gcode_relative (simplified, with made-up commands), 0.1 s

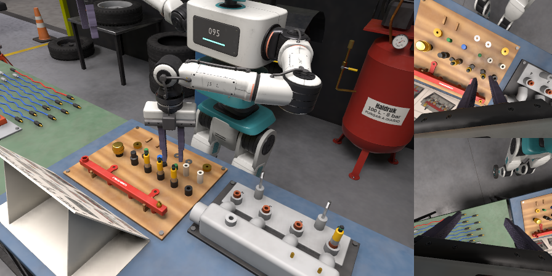R 349 -460 308, 0 0 -100, 26 97 0, 128. L 486 155 117, -1 0 -100, -67 74 0, 34. Base. Camera 897 636 651, -61 -53 -60, -67 74 4

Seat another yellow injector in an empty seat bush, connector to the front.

T2 G91 G1 X0.0 Y-0.1 Z-7.0
